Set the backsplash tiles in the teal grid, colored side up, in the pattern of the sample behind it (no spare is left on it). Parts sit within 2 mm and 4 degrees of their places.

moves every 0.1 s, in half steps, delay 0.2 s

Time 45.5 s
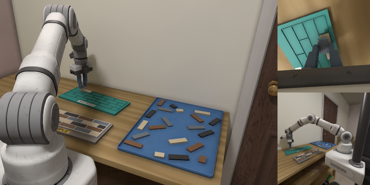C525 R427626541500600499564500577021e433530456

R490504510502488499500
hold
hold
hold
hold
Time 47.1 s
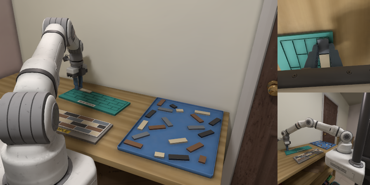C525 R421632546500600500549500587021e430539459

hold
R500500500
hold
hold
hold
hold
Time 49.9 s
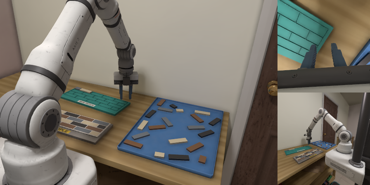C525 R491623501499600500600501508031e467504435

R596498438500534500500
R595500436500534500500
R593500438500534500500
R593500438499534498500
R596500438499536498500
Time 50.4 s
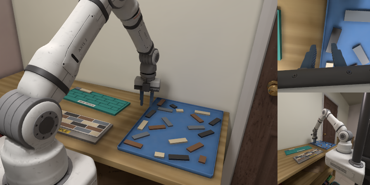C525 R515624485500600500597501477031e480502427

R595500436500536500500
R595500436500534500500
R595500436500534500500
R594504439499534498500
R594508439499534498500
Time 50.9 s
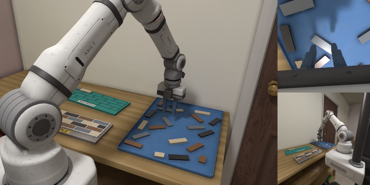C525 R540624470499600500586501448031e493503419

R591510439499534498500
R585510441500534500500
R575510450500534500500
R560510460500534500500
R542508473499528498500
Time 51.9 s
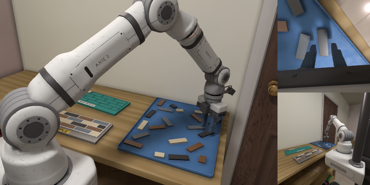C525 R574627448500600500548500412031e511513408

R498506501
R498514501
R500522503
R500524503
R498520501
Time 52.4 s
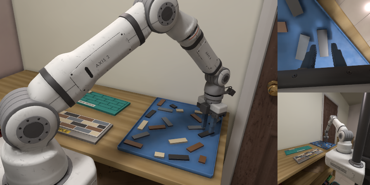C525 R574629448500600500548500412031e511514409

R500514500
R500508500
R500504500
hold
R499500498500500500469
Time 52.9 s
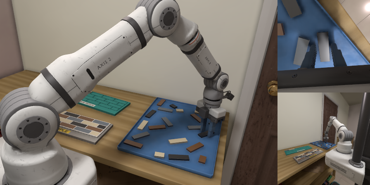C525 R574633448500600500548500412031e513517410

hold
hold
R500500500
hold
hold
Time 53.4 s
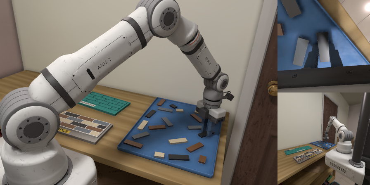C525 R574634448500600500548500412021e513517410

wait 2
R500486500
R498474501
R490468507500504500500
R479470515500510500500
R462472526500516500500
R445476536500518500500
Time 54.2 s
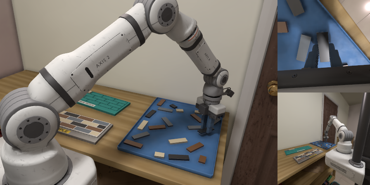C525 R573629449500600500547500412021e511514409

R427482549500520500500
R414486558500520500500
R407492562501520502500
R405494564501520502500
R405498564501520502500
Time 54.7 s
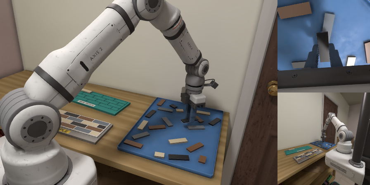C525 R555624460500600500531499405021e502507414

R404498565500520500500
R402500566500520500500
R404500565501520502500
R405500564501520502500
R405498564501520502500
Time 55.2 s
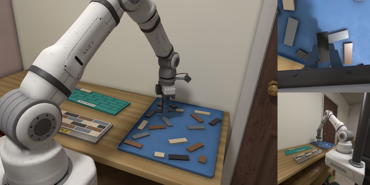C525 R530624477500600500513499401021e489503422

R404498565500520500500
R404498565500520500500
R404500565500520500500
R404500565501520502500
R404500565501520502500
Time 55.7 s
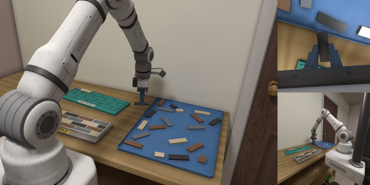C525 R506624493500600499495499400021e476503431

R404500565501520502500
R404500565500520500500
R405500564502520499500
R405504564503520500500
R405506564501520502500
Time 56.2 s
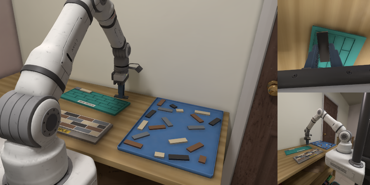C525 R481624509500600499477499403021e463506439

R407510562501520502500
R412512559500520500500
R423512551500520500500
R438512541501518502500
R456508528501514502500
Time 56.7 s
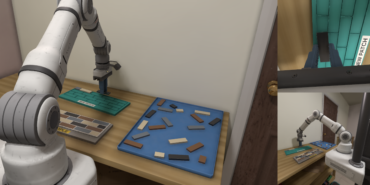C525 R457626525500600500460500408021e450514448

R474506518500512500500
R489502508
hold
hold
hold
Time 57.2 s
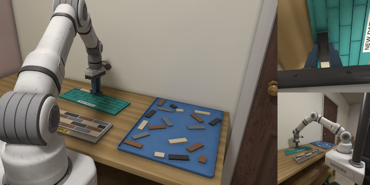C525 R448628530500600499451500413021e445520452

hold
R500504500
R502508499
R502512499
R502514499
R500512500
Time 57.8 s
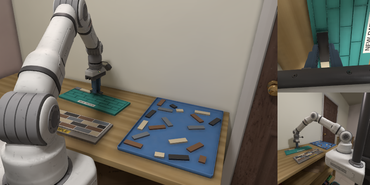C525 R449629530500600499451500413021e445521452

R500510500
hold
R500502500502500499510
R500500500
hold
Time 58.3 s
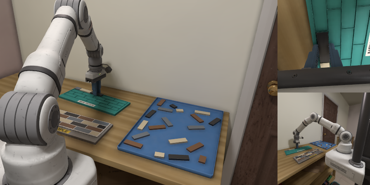C525 R449632530500600499451500413021e445522453

hold
hold
hold
R500490500
R502478499
R509474491500494500500
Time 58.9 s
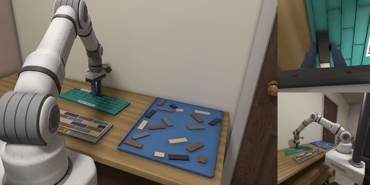C525 R449632530501600500451500413031e445522453

R518476480500490500500
R535478466500486500500
R549480451498482501500
R565484435498480501500
R575488426500480500500
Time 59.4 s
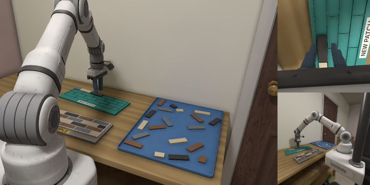C525 R453626527501600500456501410031e447516449

R579492418500482500500
R583496416500482500500
R584498414500480500500
R585500416499480498500
R583498416499480498500
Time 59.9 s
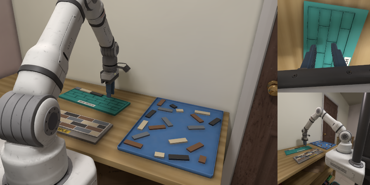C525 R472624508500600500472500404031e457504439

R583500416499482498500
R585500416500482500500
R585502416498480501500
R584502417497480500500
R583506416499480498500
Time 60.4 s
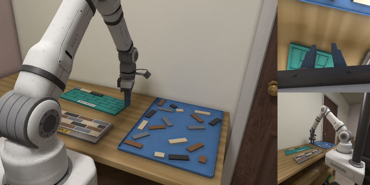C525 R494624487500600501489501401031e469497428

R581510417499482498500
R577510422499482498500
R566512434499480498500
R554510448500480500500
R537508462500484500500
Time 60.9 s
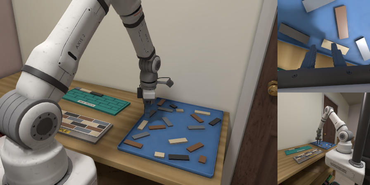C525 R515626466500600500507500400031e480495419

R523506477499490498500
R509502489499494498500
hold
hold
R500500500
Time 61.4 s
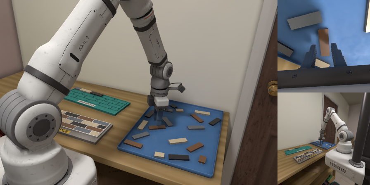C525 R524628457500600500519500402031e486496415

hold
R500506500
R502514499
R502520499
R502522499
R499520498
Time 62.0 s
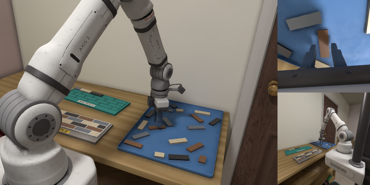C525 R524630457500600500519500402031e487496415

R500516500
R500510500
hold
hold
R499500498500500500469
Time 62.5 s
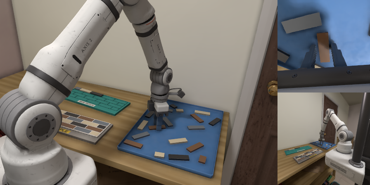C525 R524634457500600500519500402031e488499417

hold
hold
hold
hold
hold
hold
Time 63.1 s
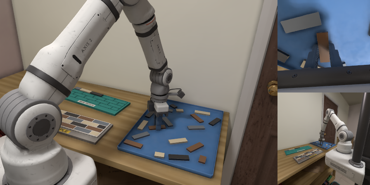C525 R524634457500600500519500402021e488499417

hold
R500488500
R498476501
R491470509500506500500
R484470519500512500500
R471472535500516500500
R458474549500518500500
R443480564501520502500
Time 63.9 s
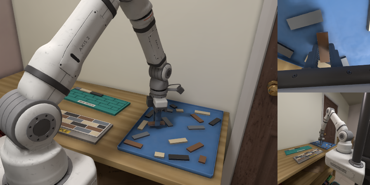C525 R523629459500600500515500401021e486496416

R432488574501522502500
R428494582500522500500
R425496581500522500500
R426496583501522502500
R426498583501522502500
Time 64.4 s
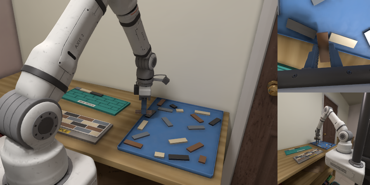C525 R508624475500600500497500400021e476496423

R426502583501522502500
R423502583500522500500
R425504581500520500500
R426506583503520500500
R430510581503522500500
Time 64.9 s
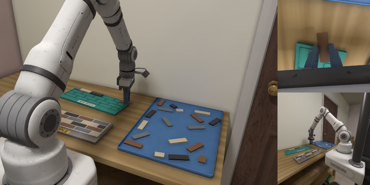C525 R488624496500600499478499403021e466501433

R432510577501522502500
R441510566500522500500
R452510553500520500500
R466508536501516502500
R479506522501512502500
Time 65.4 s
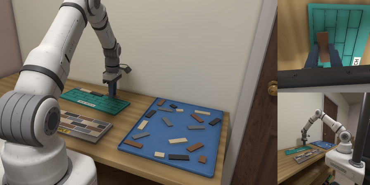C525 R470626516500600499459500409021e456511444

R491502511
hold
hold
hold
R502504499500502500500
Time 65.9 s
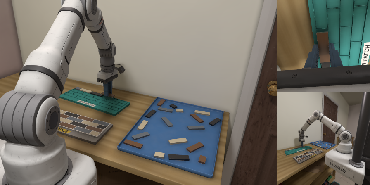C525 R465628521500600500451500413021e454514447

R500510500
R500514500
R500514500
R500512500
R500510500
hold
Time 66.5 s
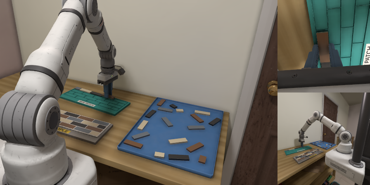C525 R465630521500600500451500413021e454516448

R499502498500500500510
hold
hold
hold
hold
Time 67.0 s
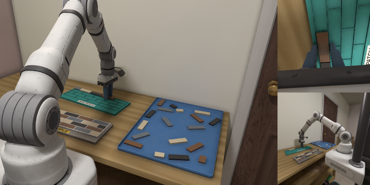C525 R465632521500600500451500413031e454517449

hold
R500488500
R502478499
R511476495502498499500
R523480491
R543482485500496500500
R563482478498494501500
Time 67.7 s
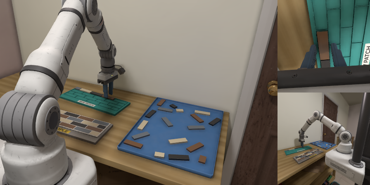C525 R466629521500600500451500413031e454514447

R583484469500492500500
R595488465500492500500
R603494462499494498500
R605498461499494498500
R606500460500492500500
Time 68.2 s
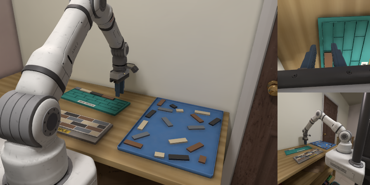C525 R483625515500600500456500410031e463511443

R606500460500492500500
R607502462500494500500
R605506461499494498500
R603508462499494498500
R597508464499492498500
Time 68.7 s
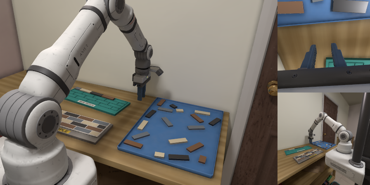C525 R510625506499600500461500408031e477512438

R585508468500492500500
R569508474500494500500
R546506482500496500500
R528504491500496500500
R514502495
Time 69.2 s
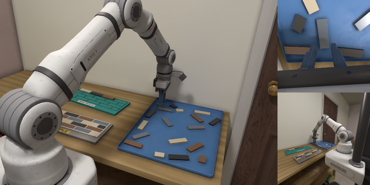C525 R534627497499600500467500406031e490517434

hold
R500500500500500497500
hold
hold
R499506498
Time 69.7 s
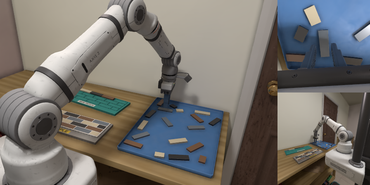C525 R538628496500600500469500405031e492518433

R497512500500502500500
R497520500
R497522500500502500500
R497520500
R497516500
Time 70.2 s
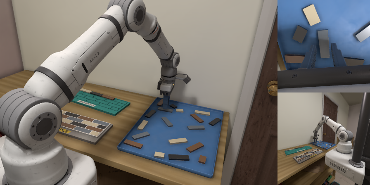C525 R537630496500600500468500405031e492519434

hold
R502504499
hold
R500500500500500500469
hold
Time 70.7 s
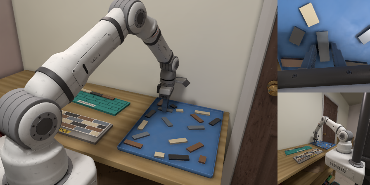C525 R537633496500600500468500405031e492521435

hold
hold
hold
hold
hold
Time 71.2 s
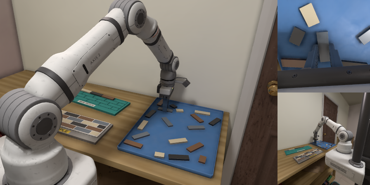C525 R537633496500600500468500405021e492521435

hold
R500488500
R497478500
R490472502500502500500
R479476505500504500500
R462478512500506500500
R444480517500506500500
R426484523500506500500
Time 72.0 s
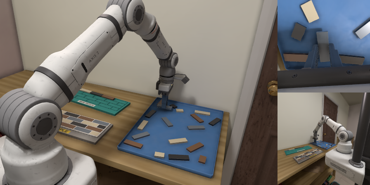C525 R535629496500600500466500406021e490518434

R413488526501508502500
R407494528500508503500
R403496529500508500500
R404500530500506500500
R403504529500506500500
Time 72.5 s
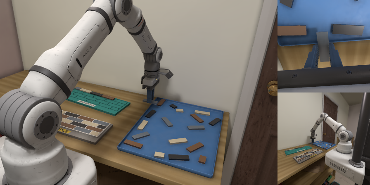C525 R516625502500600500460500408021e480512436

R407506528501508502500
R411506526501508502500
R421506523501506502500
R438506519500506500500
R458506513500506500500
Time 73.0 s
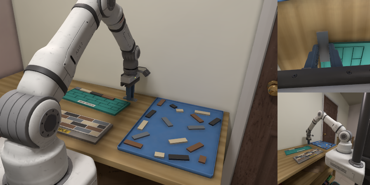C525 R492627509500600500455500411021e468510440

R474502508
R488500504
R496500501500502500500
hold
hold
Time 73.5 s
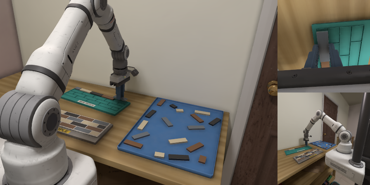C525 R481628512500600500451500413021e462510443

R500504500
R501508502
R501512502
R500514500500502500500
R500514500
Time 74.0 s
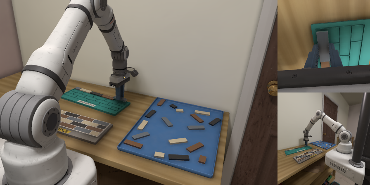C525 R481629512500600500451500413021e462511443

R500510500
R500506500
R500502497500500500510
hold
R500498500
